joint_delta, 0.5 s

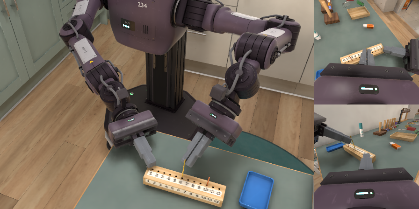R joints 81 -20 -75 39 -14 -6 -108, 654 355 840, 55 82 -17, 83 -56 0, 0. L joints 119 77 -100 84 -54 11 87, 636 442 878, 79 -21 -58, -28 -96 -3, 1. Torso joints 396. Camera 1057 594 1447, -65 -35 -68, -48 88 0

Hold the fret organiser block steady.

R498496498489498504500500 L497498499496503502499502
